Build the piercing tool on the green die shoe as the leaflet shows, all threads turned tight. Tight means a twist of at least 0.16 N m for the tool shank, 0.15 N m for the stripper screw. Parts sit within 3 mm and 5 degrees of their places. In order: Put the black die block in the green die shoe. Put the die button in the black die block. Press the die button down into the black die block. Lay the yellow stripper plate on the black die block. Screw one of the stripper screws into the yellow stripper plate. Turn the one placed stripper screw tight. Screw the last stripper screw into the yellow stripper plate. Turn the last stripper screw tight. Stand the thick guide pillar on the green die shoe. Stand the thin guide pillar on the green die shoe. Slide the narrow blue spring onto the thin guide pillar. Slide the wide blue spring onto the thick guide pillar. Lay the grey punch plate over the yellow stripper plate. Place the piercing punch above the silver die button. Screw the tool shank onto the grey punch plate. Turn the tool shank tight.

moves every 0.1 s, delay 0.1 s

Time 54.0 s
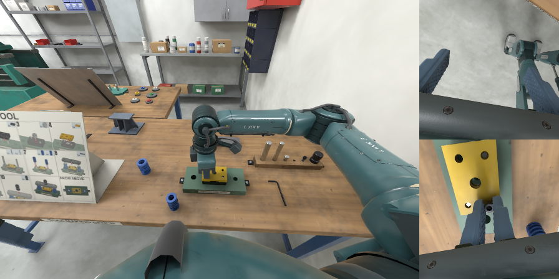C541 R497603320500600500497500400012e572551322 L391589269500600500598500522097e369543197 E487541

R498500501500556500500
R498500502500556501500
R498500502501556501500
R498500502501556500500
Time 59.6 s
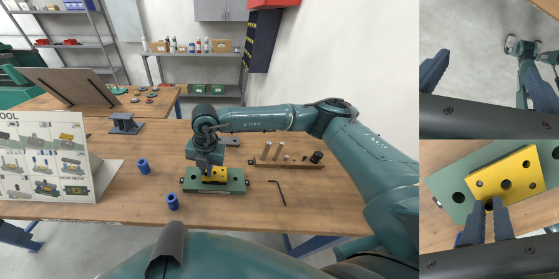C541 R496602321500600500594500465012e572548322 L391589269500600500598500522097e369543197 E487541

R498500500500556500500
R498500500500556501500
R498500500500556501500
R497500500500556501500
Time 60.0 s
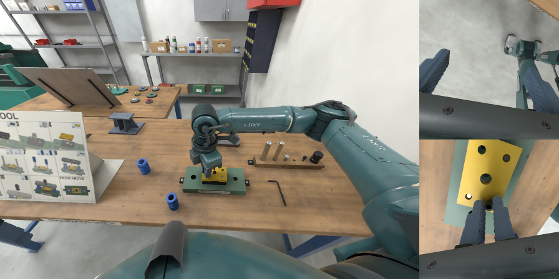C541 R497602320500600500537500407012e572550322 L391589269500600500598500522097e369543197 E487541

R497500501500556500500
R497500501500556501500
R497500501500555501500
R498500502500556501500
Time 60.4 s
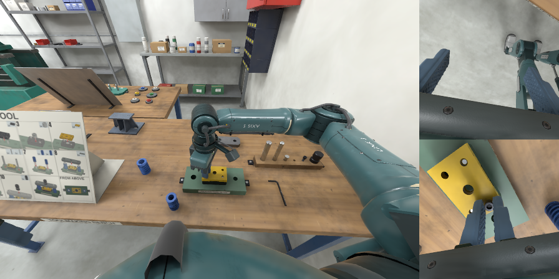C541 R497602320501600499455500411012e572552322 L391589269500600500598500522097e369543197 E487541

R498500502500556500500
R498500502501556500500
R498500502501556500500
R498500502501556500500
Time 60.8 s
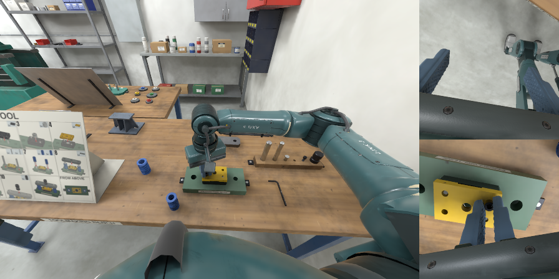C541 R496602320500600499404500473012e571554321 L391589269500600500598500522097e369543197 E487541

R499500502501556500500e500501500
R499500502501556500500
R499500502500556500500
R500501502500556500500
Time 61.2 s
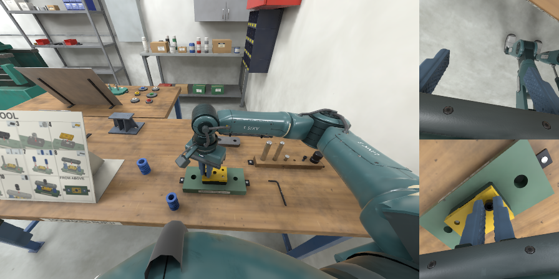C541 R496602320500600499415500553012e572555321 L391589269500600500598500522097e369543197 E487541

R500501502500552500504
R500501502500533499500
R500500502500509499510
R500500502501480500506
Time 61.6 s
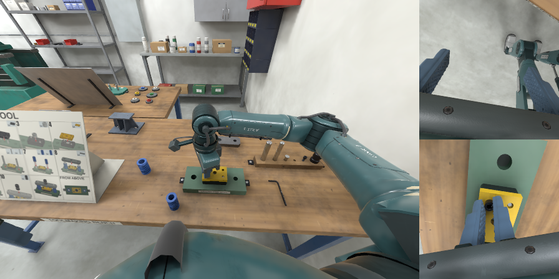C541 R496602320499600500469500595012e571558321 L391588269500600500598500522097e369543197 E487541

R500500502501456500500
R500501501500445500500
R500500499500444500500
R501500500500444500500
